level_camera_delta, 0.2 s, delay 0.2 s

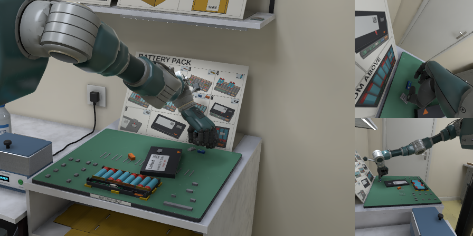R 108 647 1495, 0 100 0, 83 0 -56, 12, tips 17 28 106, 18 66 108, 6 44 74, -10 41 66, -21 39 60. Base. Camera 677, 2 34 94, 100 -4 0

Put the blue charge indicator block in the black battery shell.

R501513502499489501507t499495500i499505500m500500500r500499499l500500500 B500500500
